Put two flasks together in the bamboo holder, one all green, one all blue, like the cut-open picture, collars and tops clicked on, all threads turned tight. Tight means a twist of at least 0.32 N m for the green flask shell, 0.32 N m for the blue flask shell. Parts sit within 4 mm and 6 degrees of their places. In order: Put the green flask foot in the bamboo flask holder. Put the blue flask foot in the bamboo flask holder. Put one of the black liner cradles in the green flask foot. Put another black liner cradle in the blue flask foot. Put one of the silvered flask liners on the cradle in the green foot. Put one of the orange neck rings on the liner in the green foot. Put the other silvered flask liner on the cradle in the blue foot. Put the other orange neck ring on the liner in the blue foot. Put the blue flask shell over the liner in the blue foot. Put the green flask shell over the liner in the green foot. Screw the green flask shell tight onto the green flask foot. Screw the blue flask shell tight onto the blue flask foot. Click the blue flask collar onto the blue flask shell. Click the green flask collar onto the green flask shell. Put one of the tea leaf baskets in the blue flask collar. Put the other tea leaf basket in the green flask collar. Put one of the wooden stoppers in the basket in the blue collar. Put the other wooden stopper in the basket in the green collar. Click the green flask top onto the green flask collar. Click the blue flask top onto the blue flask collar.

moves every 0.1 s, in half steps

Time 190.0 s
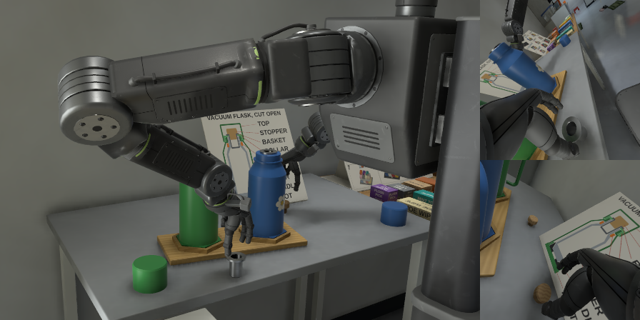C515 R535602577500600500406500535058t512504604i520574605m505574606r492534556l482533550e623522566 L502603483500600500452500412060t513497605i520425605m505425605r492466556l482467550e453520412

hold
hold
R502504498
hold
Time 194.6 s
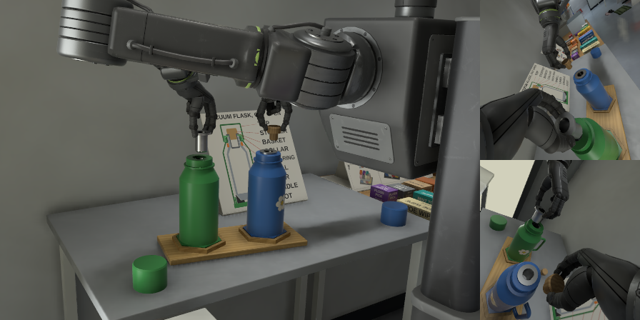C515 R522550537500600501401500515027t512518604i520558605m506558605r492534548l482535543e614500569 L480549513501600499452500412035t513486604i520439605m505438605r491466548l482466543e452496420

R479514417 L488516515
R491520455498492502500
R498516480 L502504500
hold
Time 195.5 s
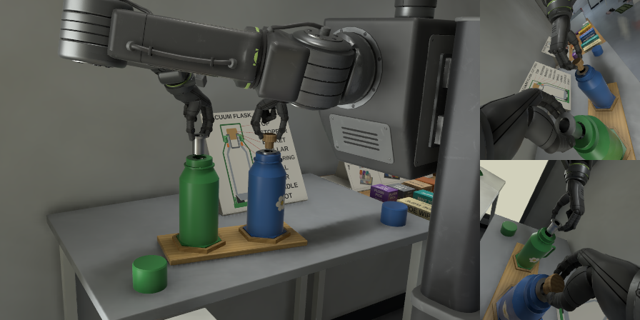C515 R519554529500600500401500510027t512518604i520558605m506558605r491535547l482535542e606501569 L479551514500600500452500412035t513486604i520439605m505438605r492465547l482465543e452497422

R498538498 L506536499
R500538500 L504540498
R500528498 L504542498498500500500
R502514498t502515497i499493499r500501500 L502538498
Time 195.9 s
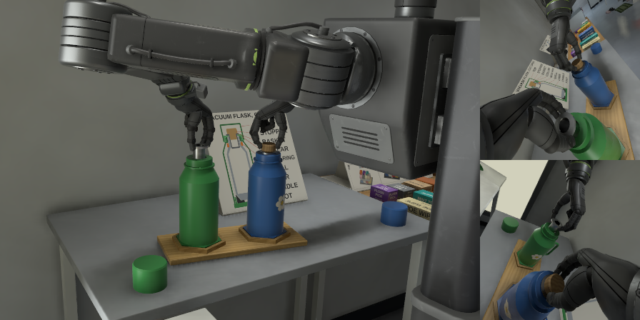C515 R519560529501600501401501510027t512518604i520558605m506558605r491535547l482535542e604505569 L480557514500600500452500412035t513486604i520439605m505438605r492465547l482465543e452499423

L502528498
hold
hold
hold
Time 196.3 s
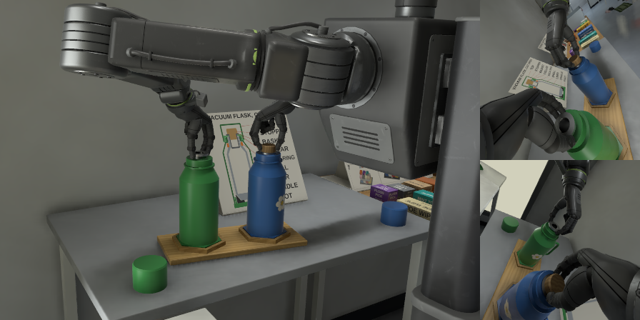C515 R519560529500600501401500510027t513519604i520558605m506558605r491536547l482535542e604505569 L480561514500600499452500412035t513486604i520439605m505438605r492465547l482465543e451501424

hold
R502500498t501511498i499495499m499495499 L502498498500498500500t501488498i499506499m500506498r500499500
R502498498t500504500i500498500m500498500 L502498498500496500500t500496500i500502500m500502500
Rt500499500i500501500m500501500 Lt500501500i500499500m500499500r500501500
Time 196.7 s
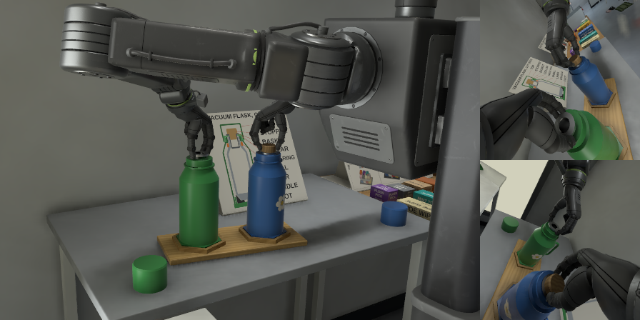C515 R519560529500600501401500510028t512518605i520559606m505559606r491536547l482535542e604505569 L480561514500600499453500412036t513487604i520438605m505438605r492464547l482465543e451501424

R502494500t500499500i500501500 L502496498t500501500i500499500m500499500r500501500
R497478506t500498500i500502500m500502500 L497478490500492500500t500502500i500498500m500498500
R492460521500496500500t500498500i500503500m500502500e506472499 L489460475500484500500t500502500i500498500m500498500
R470466557500486500500t500495500i500506500m500506500r500499501l500499501e506472499 L466450440502460502500t500505500i500493500m500493500r500500501l500500501
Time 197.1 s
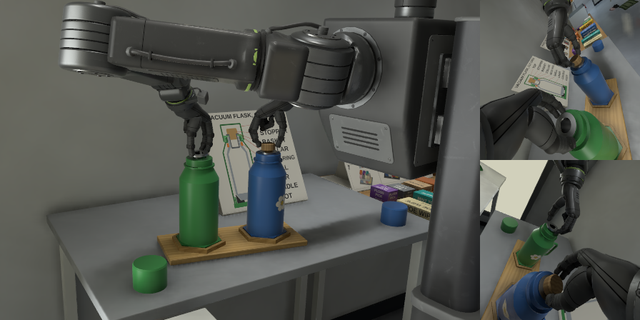C515 R519558530501600501401500510032t512516605i520561606m505560606r491536547l482535542e605504569 L479560513500600499455500411040t513489605i520436606m505436606r492465547l482465543e452500421

R448488595500474500500t500490500i500511500m500511500r500498503 L446452406500438502500t500508500i500489500m500489500
R426528613500466500500m500510500r500499505l500499503 L428456380500420500500t500506500i500491500m500491500r500501505l500501503
R410562611500466502500 L421458371500412500500r500501504l501503504
R406600584500468504500r500500502l501499505 L422460369500410500500l501501505
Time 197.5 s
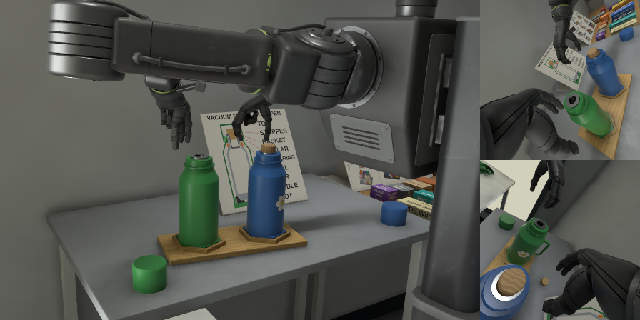C515 R510558544502600500400502496051t512507605i520571606m505571606r491534551l481534545e602504569 L471552499500600500487500401057t513496605i520426606m505426606r492466550l482466545e456501399

R407628556500474504500r500500502 L425462373500412500500r500500502
R410646531502478504500l500500502e400586473 L437468393500426500500
R414654517502480502500r500500502l500500502 L452474418498444500500r500500502l500500502
R419654509502480502500r500500502 L473484449498466500500r500500502
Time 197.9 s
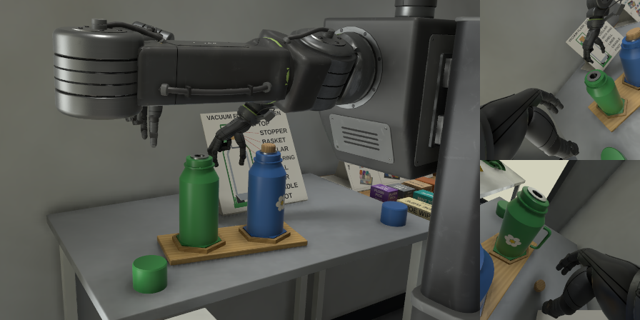C515 R493580553501600499402501480054t512506605i520572606m505572606r491534553l482533549e587517565 L458546479500600501535501406058t513496605i520425606m505425606r492466553l482467549e465507381

R425648506502482502500
R447626502 Lr500500501
R470596499502494502500
R490560499
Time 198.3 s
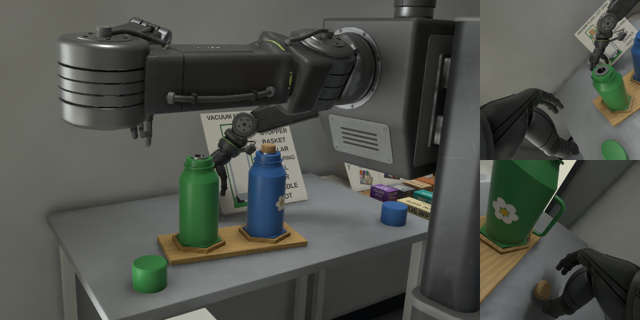C515 R483601555501600499404500472054t512506605i520572606m505572606r491534555l482533550e574532556 L456545476500600500542500409059t513496605i520425606m505425606r492466555l482467550e466508379

hold
hold
hold
hold
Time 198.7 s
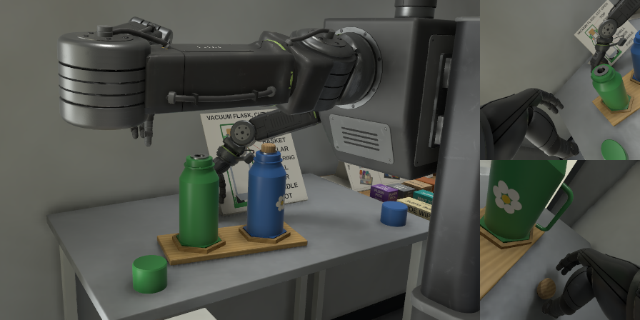C515 R483605555500600500404500472054t512506605i520572606m505572606r491534555l482533550e573535555 L456545475500600500542500409059t513496605i520425606m505425606r492466555l482467550e466508379

hold
hold
R502498498
hold
L504498500
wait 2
R502510498
R502522498
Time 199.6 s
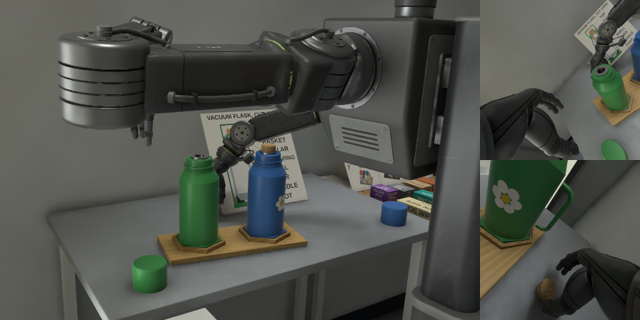C515 R482605555500600500404500472054t512506605i520572606m505572606r491534555l482533550e573535555 L456545476500600500541500409059t513496605i520425606m505425606r492466555l482467550e466508379

R502532498
R504536500
R504528500
hold
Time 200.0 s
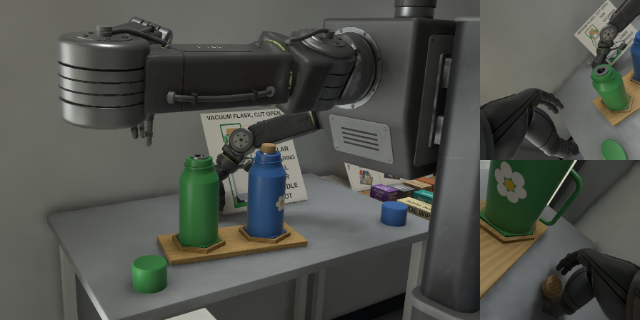C515 R482610555500600500404500472054t512506605i520572606m505572606r491534555l482533550e572539552 L456545476500600500541500409059t513496605i520425606m505425606r492466555l482467550e466508379

hold
hold
hold
R502500498t500502500i500498500m500497500
R502502498t500507500i500493500m500491500
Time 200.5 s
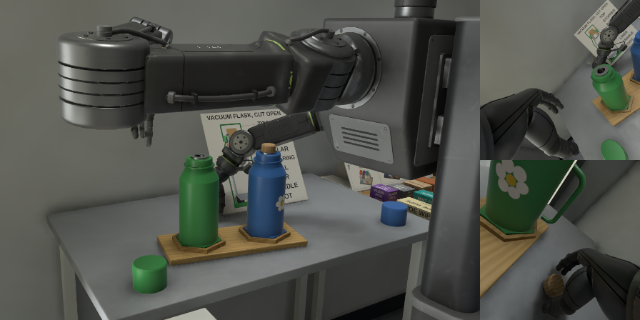C515 R482612555500600500404500472052t512506605i520571606m505571606r491534555l482533550e572539552 L456545476500600500541500409059t513496605i520425606m505425606r492466555l482467550e466508379

Rt500511500i500489500m500488500
R504502500t500510500i500489500m500487500
Rt500510500i500487500m500488500
Rt500511500i500493500m500494500
